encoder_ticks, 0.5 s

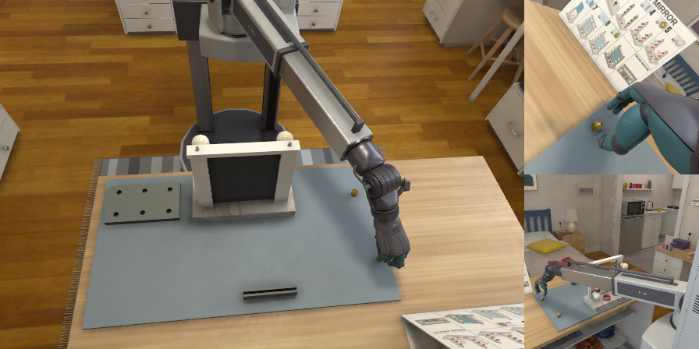R joints -26 84 302 -2 -47 3, 829 397 68, 1 0 -100, 92 39 1, 46, tips 15 17 122, 24 78 123, 6 78 123, -8 32 78, -19 32 71. Torso joints 638. Base. Camera 1184 1 973, -56 7 -83, 5 100 5
1754,3000,302,2027,1510,2087,46,15,17,122,24,78,123,6,78,123,-8,32,78,-19,32,71,638,0,0,2048

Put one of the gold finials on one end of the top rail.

1755,2966,309,2030,1537,2087,21,15,31,122,24,64,123,6,64,123,-8,31,77,-18,32,71,638,0,0,2048
